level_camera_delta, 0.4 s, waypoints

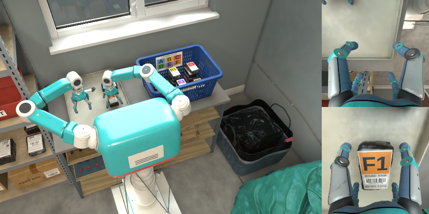R -343 1414 1332, 1 100 1, 91 0 -41, 126, tips 0 -72 123, 73 0 124, 0 73 123, -73 0 123. L -482 1243 1126, -1 100 0, 92 1 -40, 100, tips 0 57 123, 57 0 123, 0 -57 123, -57 0 123. Base. Camera 1447, 0 75 67, 100 0 0

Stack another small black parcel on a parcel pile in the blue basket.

R500502500500500500478t500514500i485500499m500484500r515500500 L500500500t500500500i500500500m500500500r500500500
